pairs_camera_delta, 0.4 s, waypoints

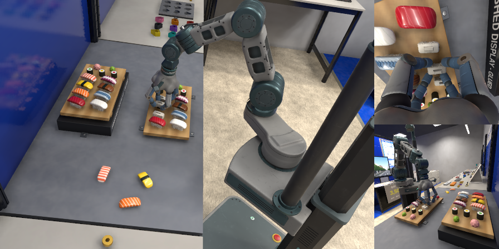R -111 -91 1275, -24 70 68, -40 -70 59, 33, tips 0 -26 156, 28 0 157, 0 26 157, -28 0 157. Base. Camera 1660, 13 -73 -67

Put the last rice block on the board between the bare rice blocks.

position x=+0 y=+4 z=+4 rotation rx=-0.6 ry=-0.5 rz=+1.9 grip=-15 thumb thumb_x=+0 thumb_y=+6 thumb_z=-3 index index_x=-10 index_y=+0 index_z=-4 middle middle_x=+0 middle_y=-11 middle_z=-5 ring ring_x=+10 ring_y=+0 ring_z=-4 | base forward=+0 left=+0 turn_left=+0.0
